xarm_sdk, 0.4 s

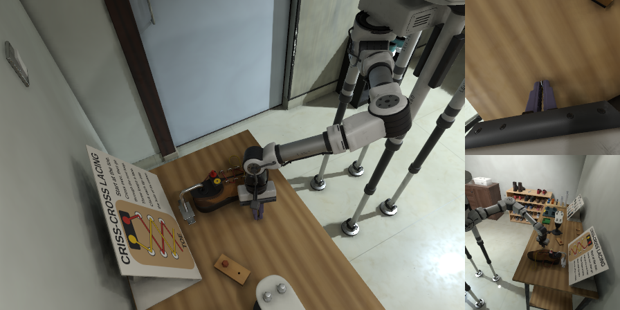R 763 251 816, 6 24 -97, 97 -26 0, 6. Camera 981 686 1734, -20 -59 -78, -92 39 -6
arm.set_servo_cartesian([762.8, 251.2, 816.0, 180.0, -14.4, 74.9])
arm.set_gripper_position(44)

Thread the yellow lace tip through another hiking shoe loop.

arm.set_servo_cartesian([762.9, 250.4, 815.8, 179.9, -14.1, 74.9])
arm.set_gripper_position(183)
